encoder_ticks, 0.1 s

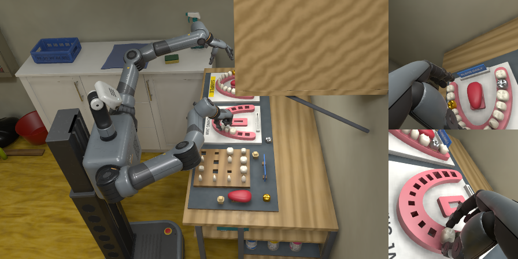R joints 105 11 -90 84 66 -57 74, 523 273 67, 2 0 -100, 84 55 1, 13, tips 16 25 124, 25 64 125, 6 45 63, -14 43 56. L joints -42 114 47 76 104 -61 12, 540 626 229, 1 0 -100, -96 -29 -1, 96, tips 17 13 122, 29 -106 123, 6 -107 125, -18 -107 121. Torso joints 580. Camera 473 -1008 1270, -6 73 -69, 100 -1 -9
3241,2176,1020,3008,2803,1403,2889,13,16,25,124,25,64,125,6,45,63,-14,43,56,1565,3348,2581,2918,3231,1360,2184,96,17,13,122,29,-106,123,6,-107,125,-18,-107,121,580

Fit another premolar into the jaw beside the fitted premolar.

3258,2186,1030,3013,2823,1392,2884,16,16,23,124,25,67,125,6,45,63,-13,43,56,1566,3347,2581,2919,3231,1359,2184,96,17,13,122,29,-106,123,6,-107,125,-18,-107,121,580
